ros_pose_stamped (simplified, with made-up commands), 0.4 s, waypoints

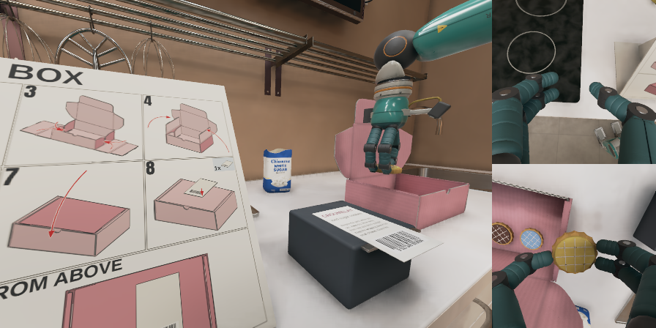R 225 -549 1029, 0 -1 -100, 11 99 -1, 48, tips 0 -33 132, 12 33 134, -12 32 134. L 441 328 1082, 61 -23 -76, -34 -94 1, 38, tips 0 28 145, 12 -27 146, -12 -27 147. Base. Head -46 8. Camera 173 -66 1096, 69 -71 -14, -72 -70 0
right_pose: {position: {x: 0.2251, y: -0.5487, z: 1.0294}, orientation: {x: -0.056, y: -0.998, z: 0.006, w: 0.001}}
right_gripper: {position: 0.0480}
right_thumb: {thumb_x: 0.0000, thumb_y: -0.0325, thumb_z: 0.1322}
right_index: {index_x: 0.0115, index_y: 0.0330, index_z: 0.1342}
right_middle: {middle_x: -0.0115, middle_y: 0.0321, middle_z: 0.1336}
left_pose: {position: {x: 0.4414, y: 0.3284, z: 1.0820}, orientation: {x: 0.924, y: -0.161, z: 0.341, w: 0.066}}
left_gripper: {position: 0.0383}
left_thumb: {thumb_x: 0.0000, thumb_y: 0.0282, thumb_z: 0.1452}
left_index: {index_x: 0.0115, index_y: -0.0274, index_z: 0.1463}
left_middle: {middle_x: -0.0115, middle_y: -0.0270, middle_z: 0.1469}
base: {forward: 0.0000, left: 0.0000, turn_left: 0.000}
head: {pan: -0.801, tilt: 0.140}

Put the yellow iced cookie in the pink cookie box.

right_pose: {position: {x: 0.1842, y: -0.6280, z: 1.0023}, orientation: {x: -0.174, y: -0.985, z: 0.005, w: 0.004}}
right_gripper: {position: 0.0334}
right_thumb: {thumb_x: 0.0000, thumb_y: -0.0282, thumb_z: 0.1310}
right_index: {index_x: 0.0115, index_y: 0.0292, index_z: 0.1332}
right_middle: {middle_x: -0.0115, middle_y: 0.0292, middle_z: 0.1331}
left_pose: {position: {x: 0.4414, y: 0.3280, z: 1.0818}, orientation: {x: 0.924, y: -0.160, z: 0.341, w: 0.065}}
left_gripper: {position: 0.0380}
left_thumb: {thumb_x: 0.0000, thumb_y: 0.0275, thumb_z: 0.1452}
left_index: {index_x: 0.0115, index_y: -0.0276, index_z: 0.1462}
left_middle: {middle_x: -0.0115, middle_y: -0.0276, middle_z: 0.1467}
